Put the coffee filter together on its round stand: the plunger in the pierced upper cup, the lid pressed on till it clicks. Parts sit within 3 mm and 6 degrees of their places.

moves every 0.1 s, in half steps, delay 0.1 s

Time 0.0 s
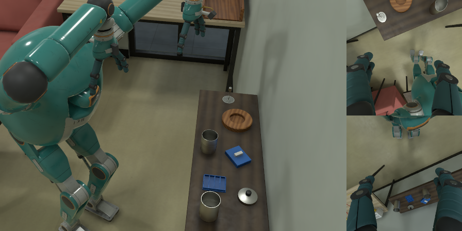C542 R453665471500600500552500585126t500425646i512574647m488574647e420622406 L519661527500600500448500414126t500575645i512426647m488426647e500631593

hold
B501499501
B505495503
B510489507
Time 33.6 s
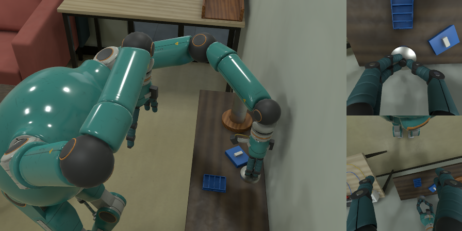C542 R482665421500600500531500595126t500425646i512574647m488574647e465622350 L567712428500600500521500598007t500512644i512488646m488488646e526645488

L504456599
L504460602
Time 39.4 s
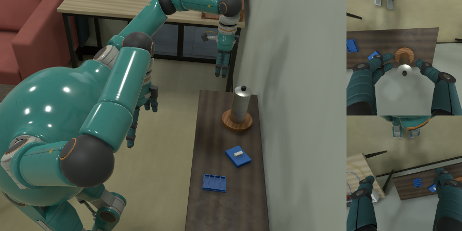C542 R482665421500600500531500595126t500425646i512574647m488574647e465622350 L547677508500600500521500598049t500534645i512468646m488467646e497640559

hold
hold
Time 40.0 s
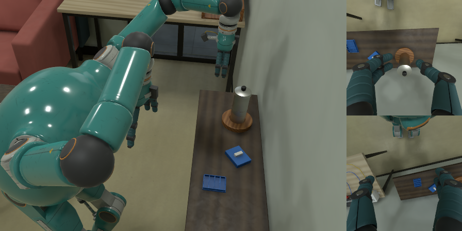C542 R482665421500600500531500595126t500425646i512574647m488574647e465622350 L547677508500600500521500598049t500534645i512468646m488467646e497640559

hold
hold
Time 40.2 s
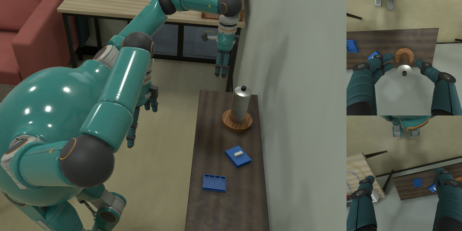C542 R482665421500600500531500595126t500425646i512574647m488574647e465622350 L547677508500600500521500598049t500534645i512468646m488467646e497640559

done
